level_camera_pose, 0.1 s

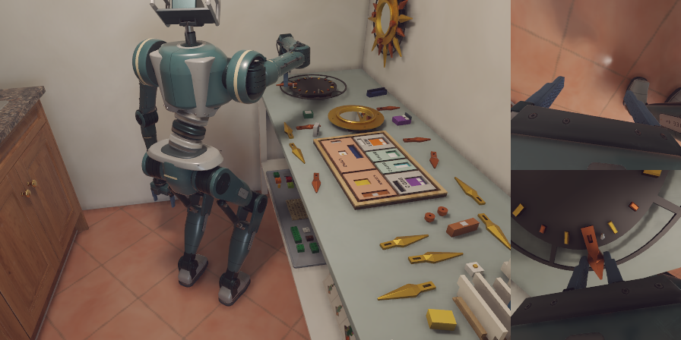R 127 681 1798, 1 100 3, -5 3 -100, 29. L -535 1237 1574, -1 100 0, 88 1 -48, 110. Base. Camera 1532, -2 56 83, 100 4 0
R532670699501600503495503400029 L366809643499600500588501452110 B500500500

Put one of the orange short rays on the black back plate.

R532671699501600503495503400039
